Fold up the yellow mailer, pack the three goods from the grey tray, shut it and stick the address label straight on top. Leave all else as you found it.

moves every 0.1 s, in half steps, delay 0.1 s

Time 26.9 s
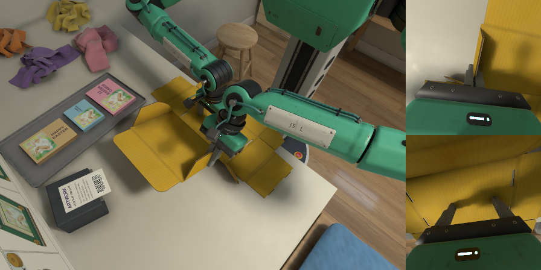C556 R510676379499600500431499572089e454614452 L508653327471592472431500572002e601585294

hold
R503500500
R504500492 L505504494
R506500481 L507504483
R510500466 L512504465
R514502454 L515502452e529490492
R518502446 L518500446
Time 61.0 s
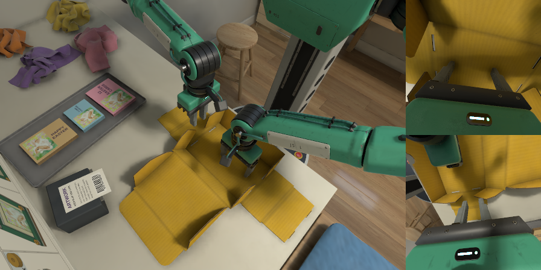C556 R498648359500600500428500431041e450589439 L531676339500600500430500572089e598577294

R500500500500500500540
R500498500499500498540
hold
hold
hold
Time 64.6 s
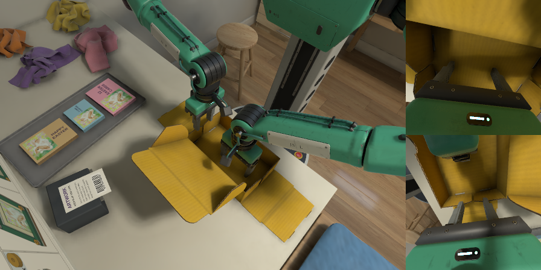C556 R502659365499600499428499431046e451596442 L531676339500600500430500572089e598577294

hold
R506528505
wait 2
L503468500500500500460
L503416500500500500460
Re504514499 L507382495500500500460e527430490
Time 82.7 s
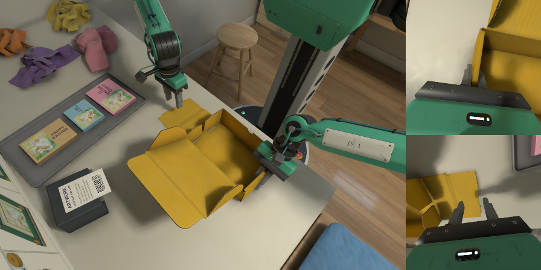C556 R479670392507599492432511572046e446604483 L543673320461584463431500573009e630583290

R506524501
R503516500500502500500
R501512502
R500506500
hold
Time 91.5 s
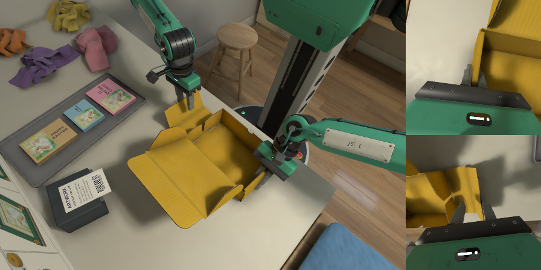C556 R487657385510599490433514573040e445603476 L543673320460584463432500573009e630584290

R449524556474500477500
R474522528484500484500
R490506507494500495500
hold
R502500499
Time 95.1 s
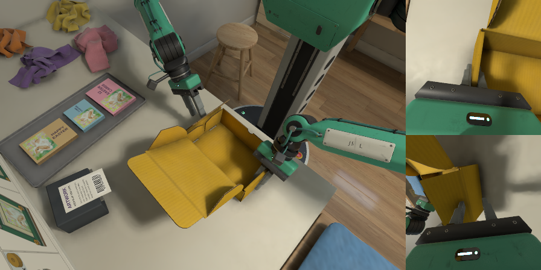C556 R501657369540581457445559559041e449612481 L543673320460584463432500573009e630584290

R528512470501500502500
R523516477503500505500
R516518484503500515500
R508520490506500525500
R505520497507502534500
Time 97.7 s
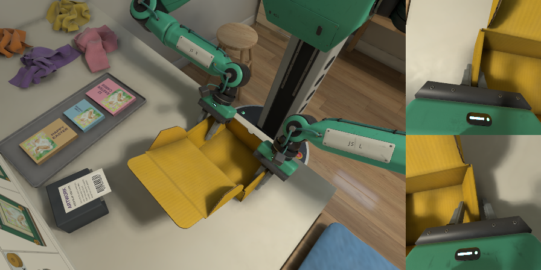C556 R502670362458582461432500573042e458617447 L543673320461584464432500573010e630583290

hold
hold
R497500507 L502510499493498505500
R497500510 L500518497490496507500
hold
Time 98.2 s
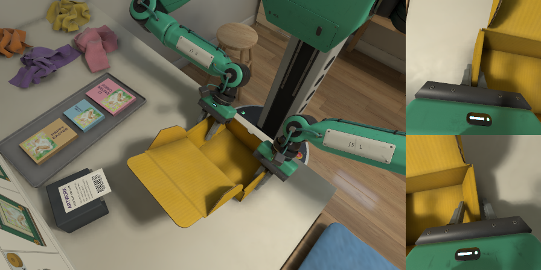C556 R502670362458582461432500573042e458617447 L543673320460584463432500573009e630584290

hold
R498500501500500500500
hold
R500500503500500500460
R498498504500500500460
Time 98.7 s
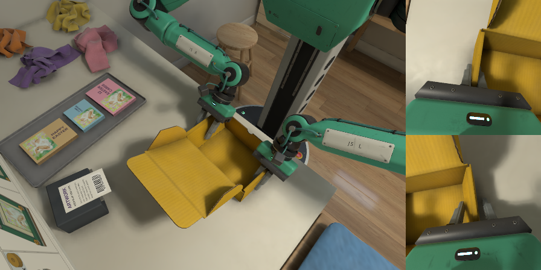C556 R502670363459582460432501573031e457617448 L543673320460584463432500573009e630584290

R493498507501500502469
R493498507
hold
R501500502
hold
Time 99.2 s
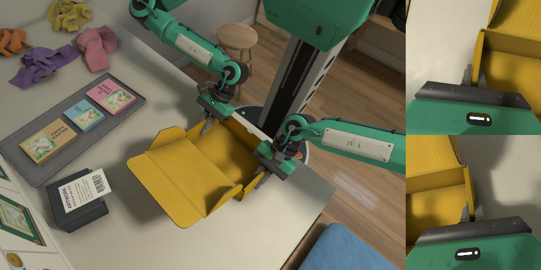C556 R500669364457582461432499574009e457617449 L543673320460584462431500573009e630584291

hold
R501506502499498498507
R501518502
R501530502
R501540502499498498507
R500540500
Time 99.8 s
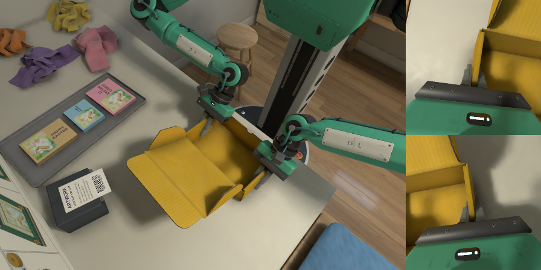C556 R500672364458582461432500574010e458618449 L543673320460584462431500573009e630584291

R500540500
R499538498
hold
R496536498
hold
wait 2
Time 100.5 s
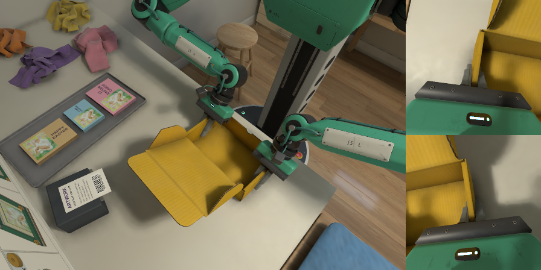C556 R501673365460584463432500574009e458618450 L543673320460584462431500573009e629584291

R496530501496500508536 L502518499495498503490
R496526505498502511500 L501516502497498502500
R496526505498504511500 L501516502498498501500
R496528505498506511500
R495528503496504512500
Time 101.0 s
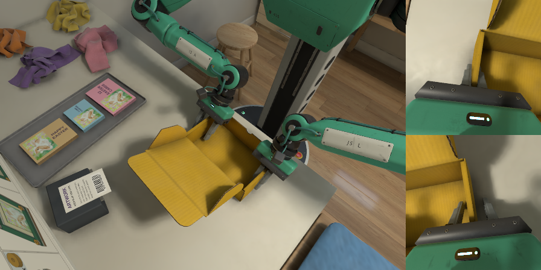C556 R501673365458585467433497574045e458619449 L543673320460584462431500573009e629584291

R498524501
R498512501491500509500
R500490500489498505500
R502448499491496504500e487478499
R503404493496494501500e481456487
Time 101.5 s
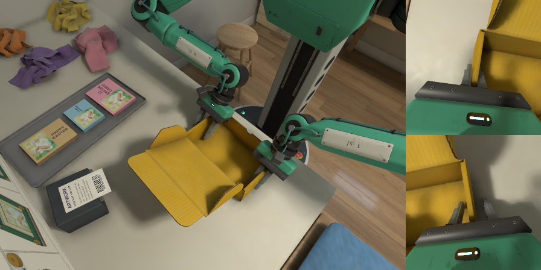C556 R501668365458584464432498574045e457617449 L543673320460584462431500573009e630584291

R509394479509480499500e481438467
R515404462523462501500
R518416448530450504500
R517428441533444501500
R506440439531442503500
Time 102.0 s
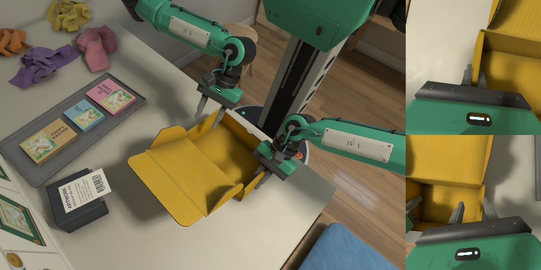C556 R504645356469590469413487548045e454602439 L543673320461584462431500573009e630584291

R488446438530440504500
R471456438526440502500
R457462435524440500500
R444468432522436499500
R439472431520436501500
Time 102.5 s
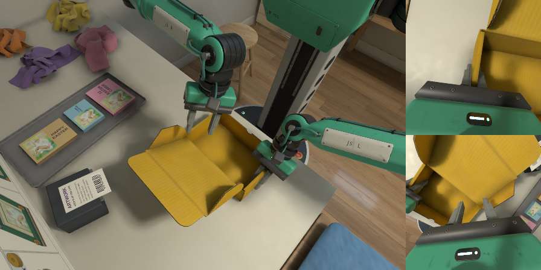C556 R497632338483597481403481488045e456585427 L543673320461584462431500573009e629584291

R434474431520436501500
R432476431520438501500e529464455
R431486434514450500500e536474447
R431494434510462500500e544484444
R432508435504480502500e548496447
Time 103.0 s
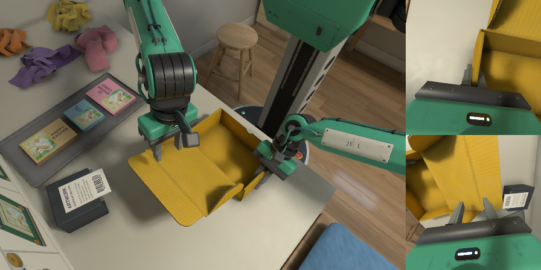C556 R477626316493599492425490434045e465575412 L543673320461584463431500573009e629584291

R437516442500494503500e549502448
R461514469500498503500
hold
hold
R500502503
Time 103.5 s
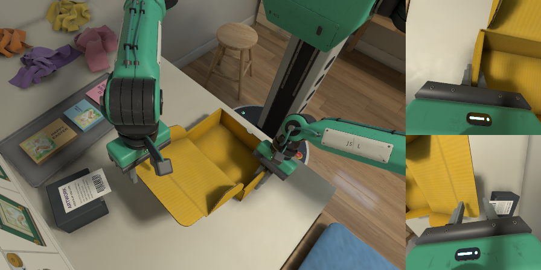C556 R468628308493599493428490432045e471575406 L543673320461584463431500573009e629584291

hold
hold
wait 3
R498498504
hold
hold
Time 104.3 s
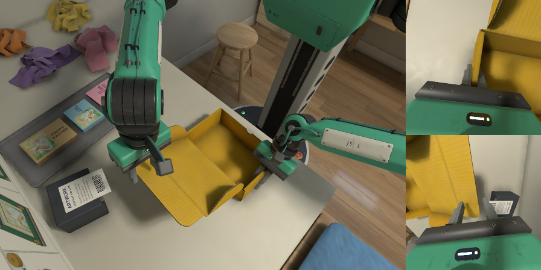C556 R468628308492599493428489432045e471575406 L543673320461584463431500573009e629584291

hold
R499520496503500498500
R499540491505500494500
R501548494507500493500
R502542503505500494500
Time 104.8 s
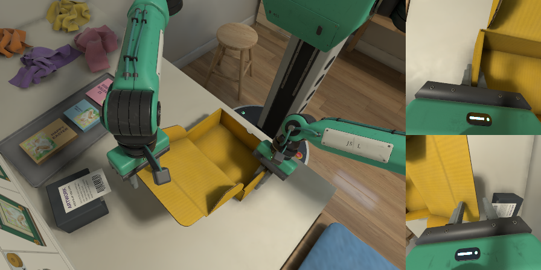C556 R468634307495600495427493431045e474577403 L543673320461584463431500573009e629584291

R509522513505500494500
R513498518505500494500
R515478518507500493500
R518464519509500491500
R526452526509500491500
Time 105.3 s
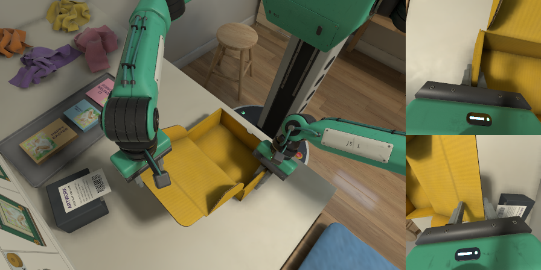C556 R471635310502600502427502431046e476580403 L543673320461584463431500573009e629584291

R534442535510500490500e485472510
R542440542511500488500
R546440548512500486500
R554444555512500486500
R559452559512500486500
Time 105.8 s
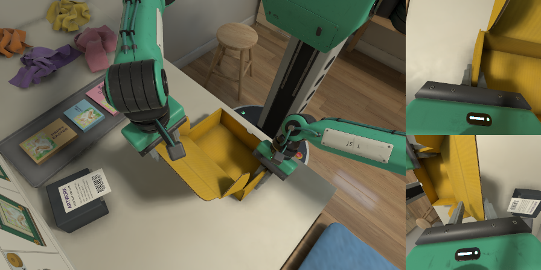C556 R482619320512599511428516432046e471574406 L543673320461584463431500573009e629584290

R560462561512500486500e479490519
R558474557514500488500e479470522
R537486538e488472511
R512496514
R501498502500500497500
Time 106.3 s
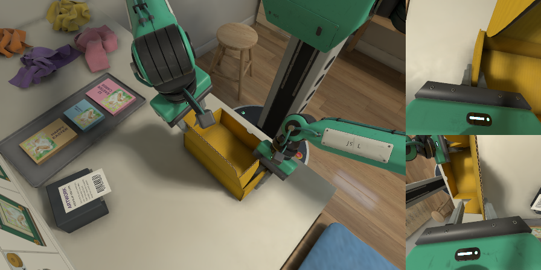C556 R495612333520596519430528434046e464569413 L543673320461584463431500573009e629584290

hold
R498502501500500500460
R491510494498500504460
R484516487496500505461
R490512492495500503500
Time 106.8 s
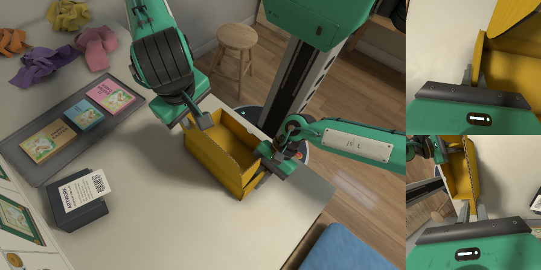C556 R493613331519596518430527434003e465569412 L543673320461584463431500573009e629584290

R501504502493500505500
R501504502484498516500
R497508500471498528500
R492512496462500539500
R489518491455498547500e474480536
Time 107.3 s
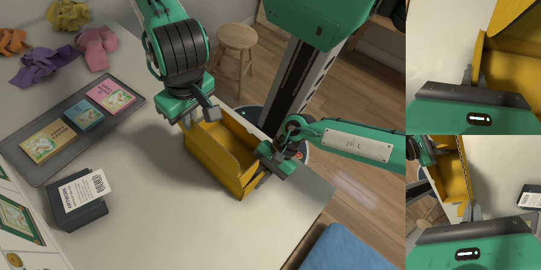C556 R492614330499600499427499432002e461567417 L543673320461584463431500573009e629584290

R484524487450498550500
R484530487449498553500
R482534485451498552500
R481540484450498550500
R481544484451498549500
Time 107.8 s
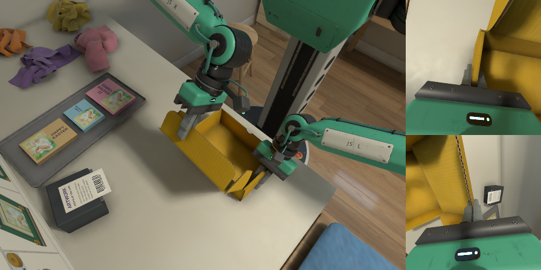C556 R488620326456580460441440445002e457565422 L543673320461585463431500573009e629584290

R482546485453498548500
R484548487456498546500e518548477
R485546489458498544500e523552474
R489540491465498537500e523550477
R491532494472500527500e521544481
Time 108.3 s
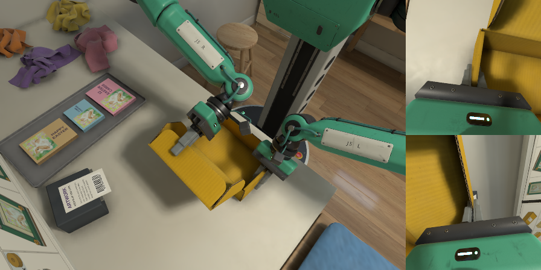C556 R483633322430531435478405479002e461576418 L543673320461585463431500573009e629584291

R493520497481498518500
R497510500490498510500
R498504501495500503500
hold
hold
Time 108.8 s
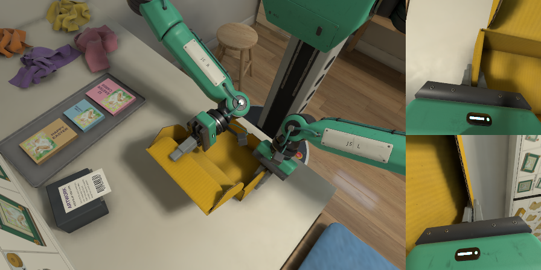C556 R482636321428514432490401490002e464583414 L543673320461585463431500573009e629584290

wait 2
R500498503502500496500
R500488503521500478500
R501474504540500460500e471448528
R502464506547500449500e474436526
R502464506549500448500
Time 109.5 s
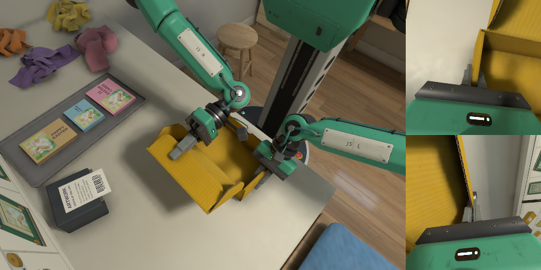C556 R483634321432537437473407475002e461577418 L543673320461585463431500573009e629584290

R501468504549500448500
R500472500545500453500
R500482500526498472500
R501492502509498491500
hold
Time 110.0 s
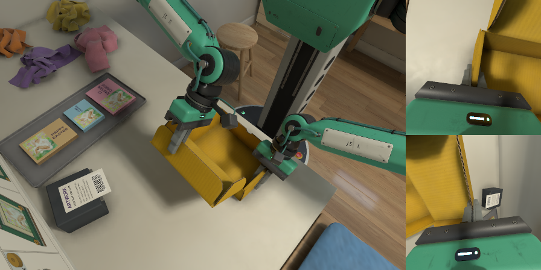C556 R483627322459583461440444443002e458567421 L543673320461585463431500573009e629584290

R500500500500500500500
R498500501
hold
hold
R500500503500500500540 L500518497491496504540
R503492505500498500540 L500520497486494505540
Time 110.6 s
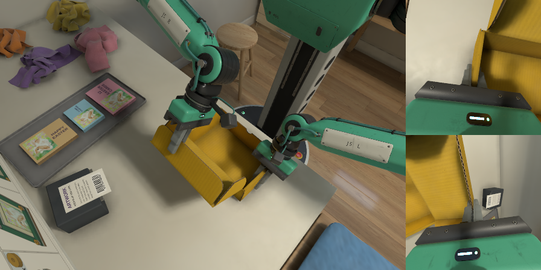C556 R483627322459583462439444443002e458567421 L543673320461585463431500573009e629584290

R520454525500498500540 L502522496485492503540
R530420550503500498540e489452520 L503524498487492502540
R508432585512500489540e473456548 L503524500488492501523
R476464608521500481539e452482585 L501522502
R452486619523500477500e449494602 L498508504493498507500
